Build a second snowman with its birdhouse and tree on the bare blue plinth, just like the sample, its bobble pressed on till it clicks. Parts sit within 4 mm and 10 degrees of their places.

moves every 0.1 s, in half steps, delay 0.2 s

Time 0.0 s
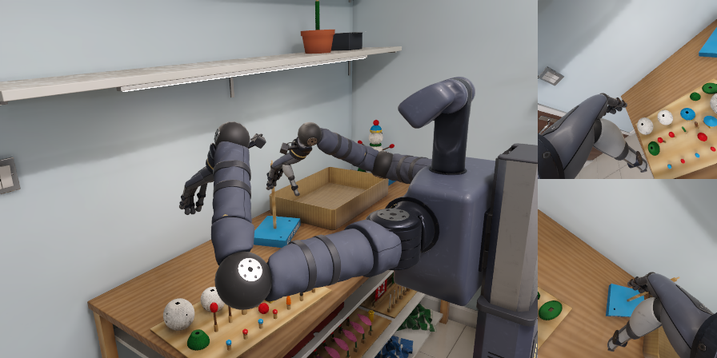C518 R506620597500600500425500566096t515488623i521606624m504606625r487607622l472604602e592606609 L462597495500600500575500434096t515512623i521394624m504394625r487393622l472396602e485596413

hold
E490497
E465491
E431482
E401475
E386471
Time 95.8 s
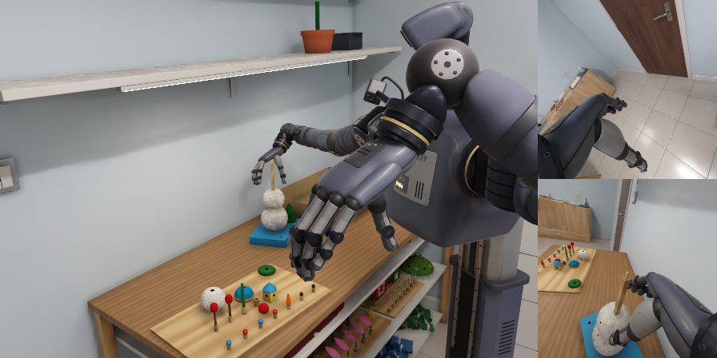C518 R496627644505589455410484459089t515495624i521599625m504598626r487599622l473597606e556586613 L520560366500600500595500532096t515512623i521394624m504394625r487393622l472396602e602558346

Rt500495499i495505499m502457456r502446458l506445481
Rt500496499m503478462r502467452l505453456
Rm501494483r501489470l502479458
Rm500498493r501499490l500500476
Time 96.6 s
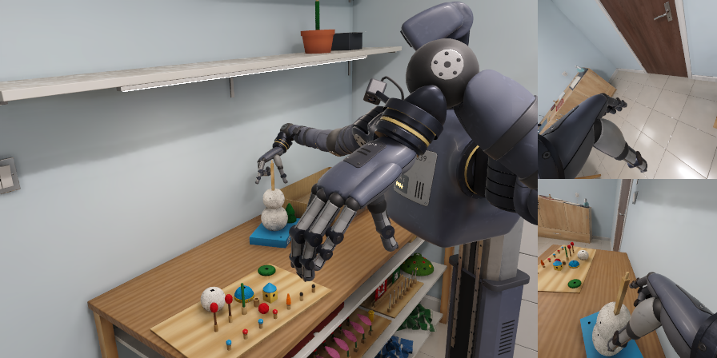C518 R496627644505589455410484459071t515488623i515604624m506543575r490540571l478539562e556586613 L520560366500600500595500532096t515512623i521394624m504394625r487393622l472396602e602558346

R488412480504508484500t500512500i500491499e525478508
R486408473506510484500t500505501i500499500m500500499r500500499l500500499e519478509
R488430456507512481500t500512500i500491500m500500497r500500497l500500498e528492505
R492466440508514477500t500504500i500496500m500500499r500500499l500500499
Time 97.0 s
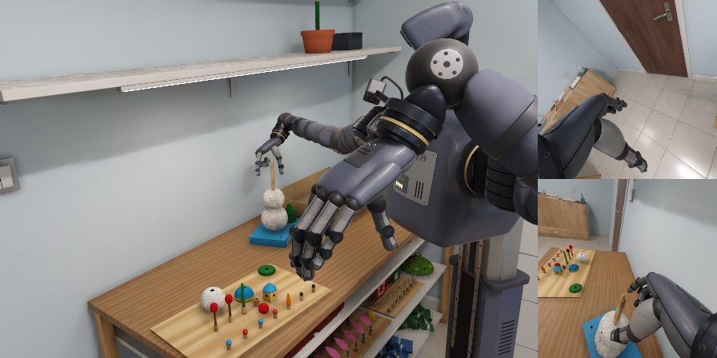C518 R494615641509590457408491463051t515501624i515590626m506543575r490540567l479539560e560584614 L520560366500600500595500532096t515512623i521394624m504394625r487393622l472396602e602558346

R499514430507512479500t501510500i501490500m500500499r500500499l500500499
R503554427506510486500t500496500i500504500m500500502r500500501l500500501
R503568422508510490500r500500501
R501562415509510493500
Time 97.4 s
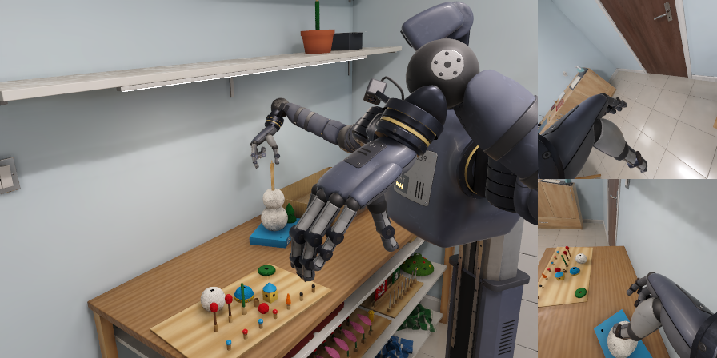C518 R493607629519590461405508471038t515510625i515583626m506543573r490540565l479539558e567585614 L520560366500600500595500533096t515512623i521394624m504394625r487393622l472396602e602558346

R500550409508510498500
R496540404506510500500e543530482
R491530401505512505500e537524484
R489528401506514507500
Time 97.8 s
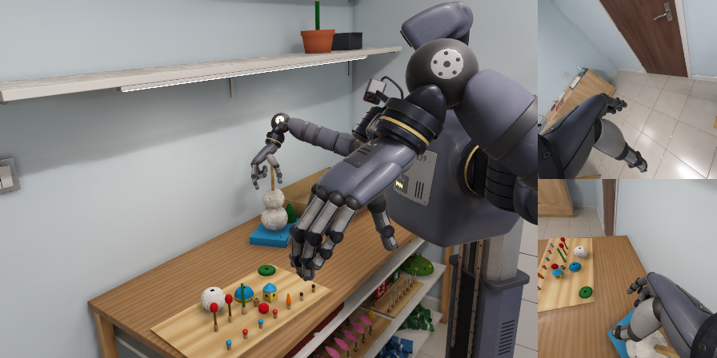C518 R493620612522591466403515479045t515506625i515588626m506544574r490540566l478539559e577594610 L520560366500600500595500533096t515512623i521394624m504394625r487393622l472396602e602558346

R491540409504512507500
R493558421503510510500
R495578437503510510500
R498588449500508508500
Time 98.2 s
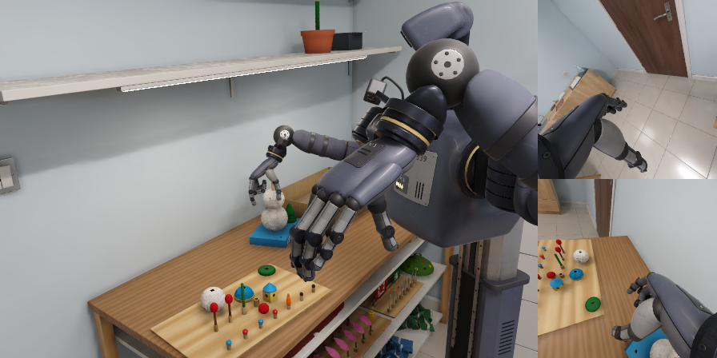C518 R491628591515594468401512488046t515505625i515588626m506544574r490540566l478539559e584600606 L520560366500600500595500533096t515512623i521394624m504394625r487393622l472396602e602558346

R500592454500508508500
R500594454500508508500
R500594454500508508500
R498590457500508508500
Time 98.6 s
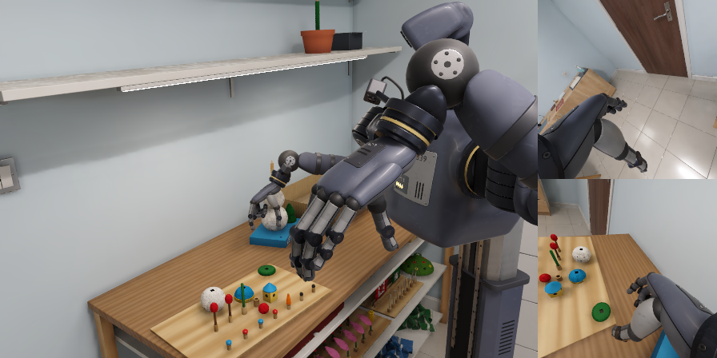C518 R490646579508595469400506495046t515505625i515588626m506544574r490540566l478539559e590608599 L520560366500600500595500532096t515512623i521394624m504394625r487393622l472396602e602558346

R499578467502506506500
R500560477501504504500
R501534489
R501510498501500502500
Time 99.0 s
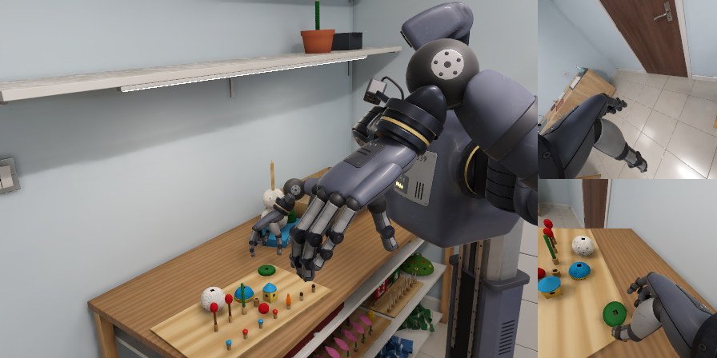C518 R490665570501595469400501500046t515505625i515588626m506544574r490540566l478539559e593617590 L520560366500600500595500532096t515512623i521394624m504394625r487393622l472396602e602558346

hold
hold
R500500500
hold
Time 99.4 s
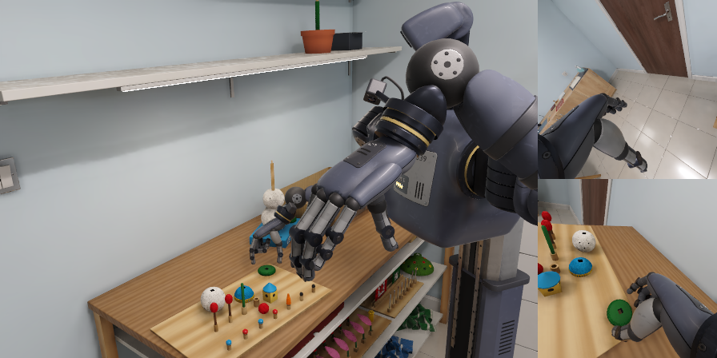C518 R490669568500595469400500501046t515505625i515588626m506544574r490540566l478539559e593619588 L520560366500600500595500533096t515512623i521394624m504394625r487393622l472396602e602558346

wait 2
R500516500
R501532498t500503500i500498500
R501534496t500506500i500496500
R499528498t500508500i500492500m500500499r500500499l500500499
R499516498t500501500i500499500m500500499r500500501l501500500
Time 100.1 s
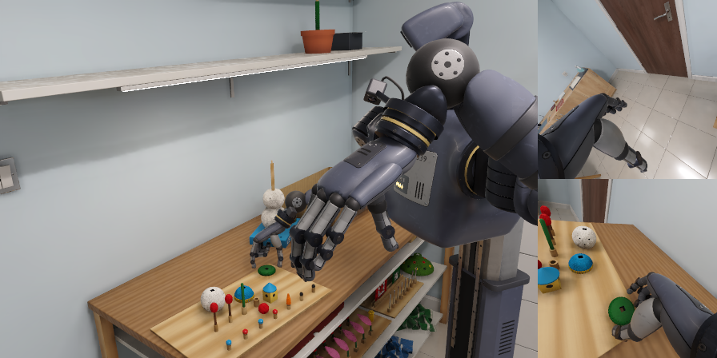C518 R490674568500595469400500500043t515507625i515587626m506544574r490540566l478539559e593620587 L520560366500600500595500533096t515512623i521394624m504394625r487393622l472396602e602558346

Rt500502500i500496500m499500500
Rt500503500i500497500m500500501r500500501l500500501
hold
Ri500496499r500500499
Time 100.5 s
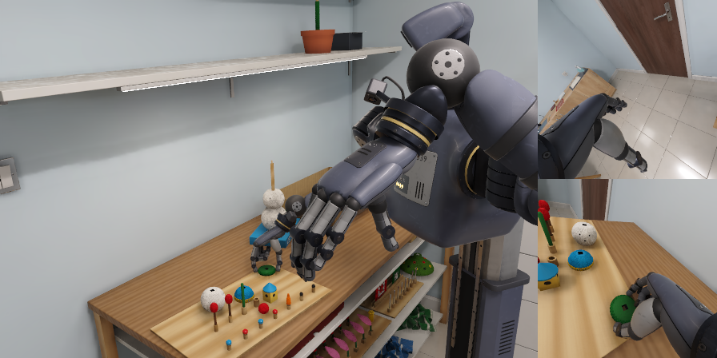C518 R490676568500595469400500500036t515511625i515581626m506544574r490540566l479539559e593621586 L520560366500600500595500532096t515512623i521394624m504394625r487393622l472396602e602558346

Rt501513498i501487498m500500497r500500497l501500498
R500502500500498500500t501522496i502480496
Rt501520497i502483497m500500497r500500497l501500497
Rt500516498i501485498m500500497r500500497
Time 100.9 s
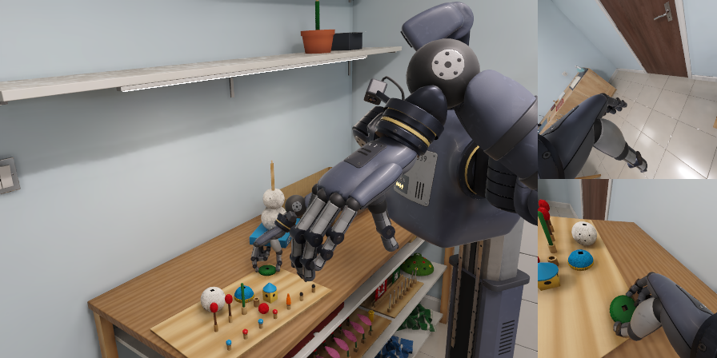C518 R490676567500595469400500500033t515513624i515577625m506544573r490540565l479539559e593621586 L520560366500600500595500532096t515512623i521394624m504394625r487393622l472396602e602558346

R501496504t500510499i501490499m500500497r500500497l501500497
R500470515500498500500t500507499i500493499m500500497r500500497
R499438527500496500500t500501500i500499500m500500497l500500498
R499418542500492500500t500501500m500500499r500501500l500501500
